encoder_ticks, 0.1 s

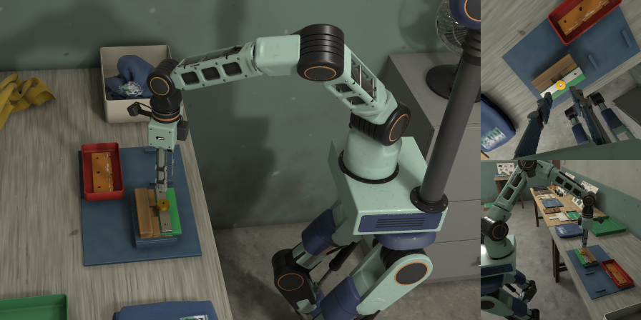R joints -38 40 -54 99 37 61 168, 531 -3 157, 0 1 -100, -30 -95 -1, 44. Torso joints 350. Base. Camera 627 1343 1365, -15 -75 -65, -99 13 8
1615,2507,1432,3173,2474,2738,3963,44,350,0,0,2048

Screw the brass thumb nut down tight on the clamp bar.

1613,2501,1427,3166,2466,2752,3969,44,349,0,0,2048
